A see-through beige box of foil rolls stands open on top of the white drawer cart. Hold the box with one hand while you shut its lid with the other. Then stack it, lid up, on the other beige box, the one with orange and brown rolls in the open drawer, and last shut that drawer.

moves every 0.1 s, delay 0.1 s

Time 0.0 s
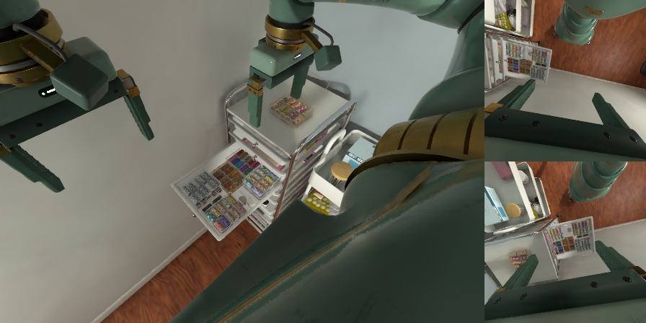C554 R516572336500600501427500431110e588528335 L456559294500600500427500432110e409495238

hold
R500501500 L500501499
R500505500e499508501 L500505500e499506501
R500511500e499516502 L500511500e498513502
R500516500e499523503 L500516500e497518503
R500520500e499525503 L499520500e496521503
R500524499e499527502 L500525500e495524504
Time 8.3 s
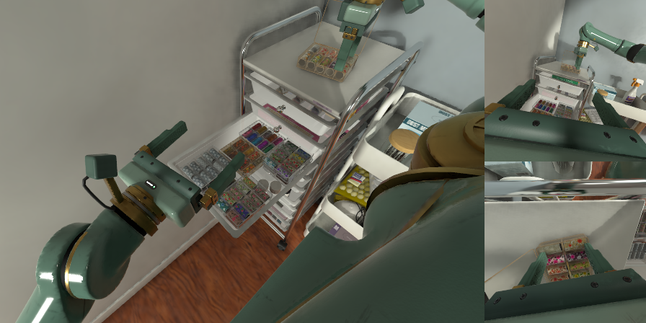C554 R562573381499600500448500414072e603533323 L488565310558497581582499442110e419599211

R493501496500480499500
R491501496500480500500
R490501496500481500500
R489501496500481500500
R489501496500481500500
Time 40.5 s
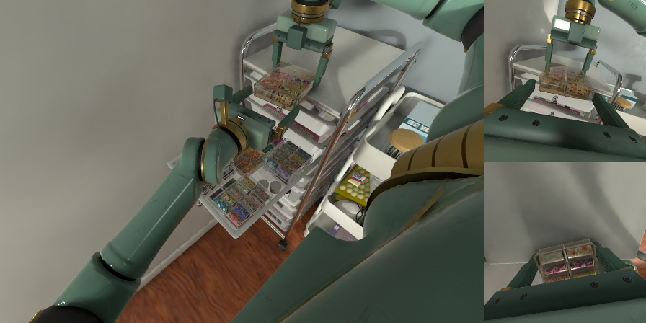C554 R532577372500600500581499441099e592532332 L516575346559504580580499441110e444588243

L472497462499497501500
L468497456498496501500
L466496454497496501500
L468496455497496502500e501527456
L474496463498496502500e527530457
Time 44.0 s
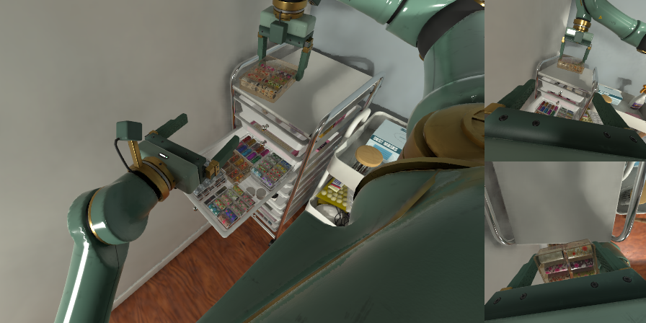C554 R524578380500600500581500441099e582539339 L485574326551511585586499449110e438606220

R499499498499501500500 L498498498
R496502496499504500500 L492499496500499500500
R491505492500509500500 L484499493501497500500
R484509486500515500500 L472498487501495500500
R479513481500520500500 L461498483501493500500
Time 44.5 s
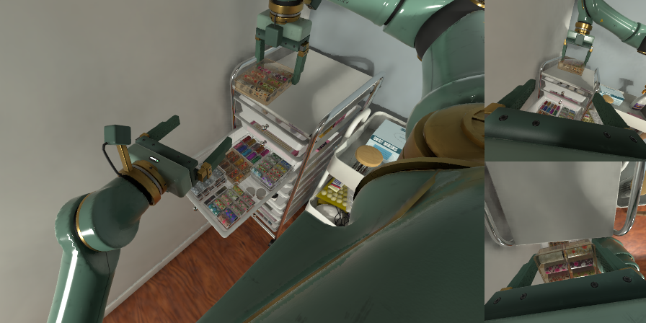C554 R520581377500600500572500431099e581539340 L478574323547510588588499453110e435607215

R474516478500523500500 L453498480501492500500
R472517477500525500500 L450498479501492500500
R472517476499527500500 L449498478501492500500
R472517475499527500500 L449499478502492500500
R473518476500526500500 L449498479502491500500
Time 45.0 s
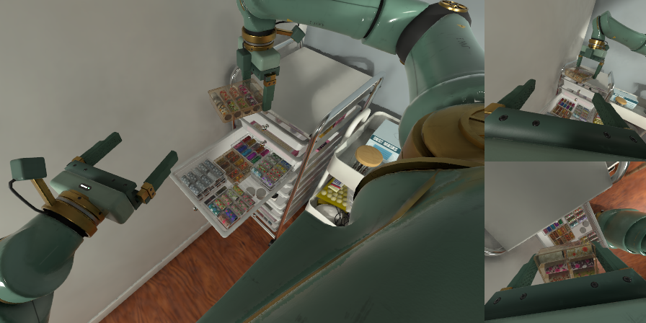C554 R505590365501600500533499406099e574542343 L452573312534508594594500466110e425608200

R475521478500526500500 L448498478501491500500
R480525482500526501500 L449498478501491500500
R486531487500527501500 L449498478502491500500
R493539492500526500500 L450498479502492500500
R497544497500526500500 L453498480501492500500
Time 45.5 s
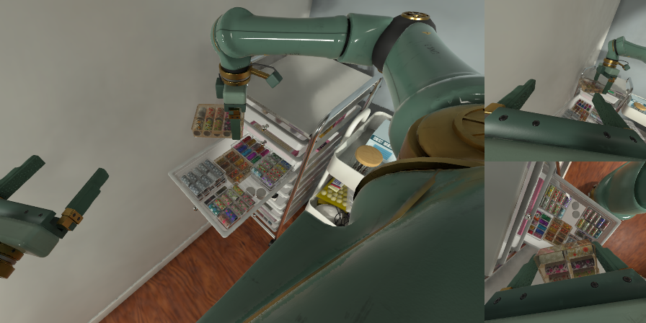C554 R496606357501600499484500401099e567547345 L425572300519506598598501481110e417604183

R500547499500526501500 L461499484501493500500
R503547501501526501500 L472499488501495500500
R507548504501527500500 L484499493
R509547507500525500500 L493499497
R510545509500522501500 L498500499500499500500
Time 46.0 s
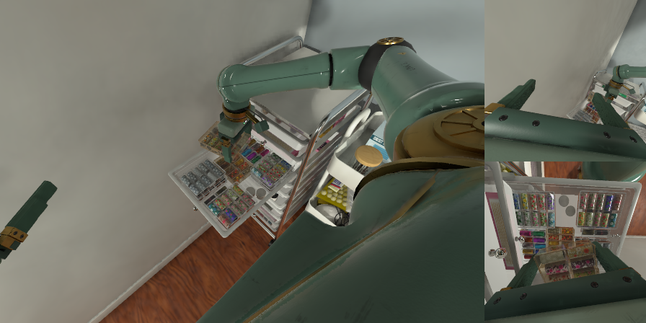C554 R497632358501600499440500420098e565557344 L411572295512505599599500488110e414601176

R510541508501518501500
R508535506501511500500
R505530503501506500500
R503521501
R502513501
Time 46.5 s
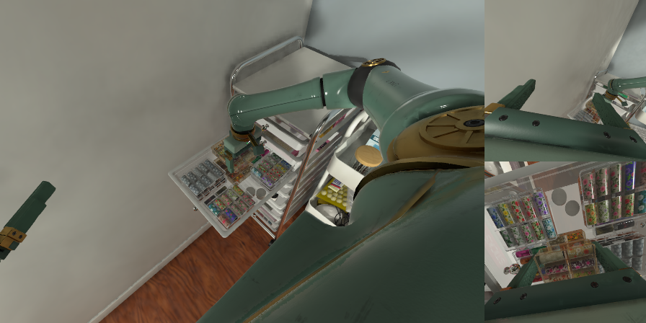C554 R500650361500600499426500433099e563564342 L411572295511505599599500489110e414602176

R501506501
hold
hold
Re499496502
R500499499e497492504
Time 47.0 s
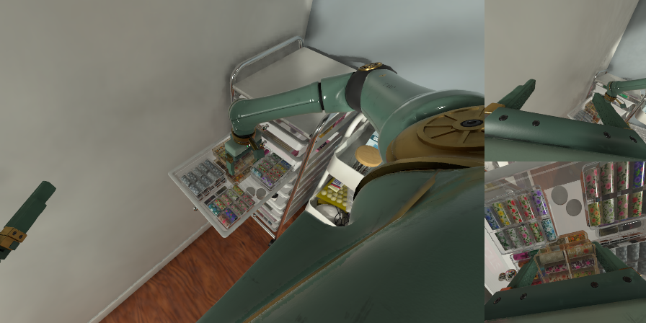C554 R500652361500600499426500433099e562564342 L411572295511505599599500489110e414602176

Re495488506
Re494486506
Re493485506
Re492484506
R500500499e489483507
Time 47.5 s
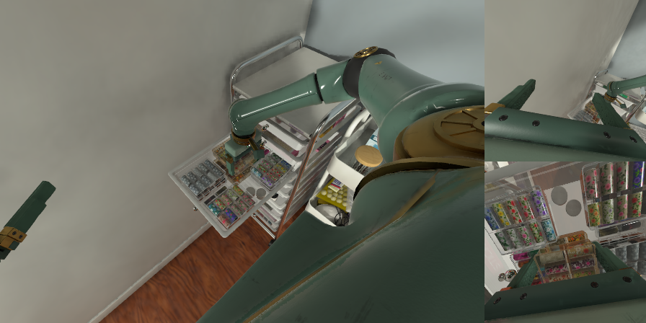C554 R500652361500600500426500433098e559557345 L411572295511505599599500489110e414602176

Re489483506
Re491487504
hold
R501499500
hold
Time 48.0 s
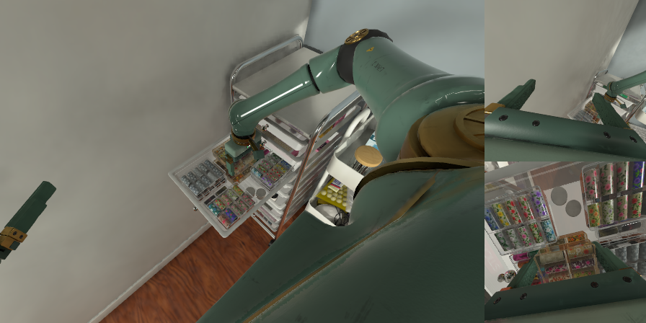C554 R500652361500600500426500433099e555552347 L411573295511505599599500489110e414602176

hold
hold
R499500500
R497502501
R497503502
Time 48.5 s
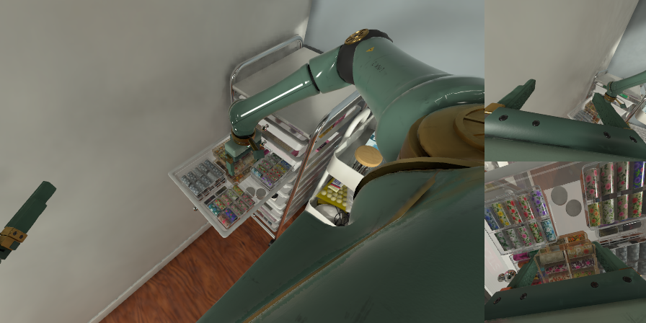C554 R500652361500600500426500433099e555553347 L411573295511505599599500489110e414602176

R498503502
R499504501
R500505500
R500505500
R500505500
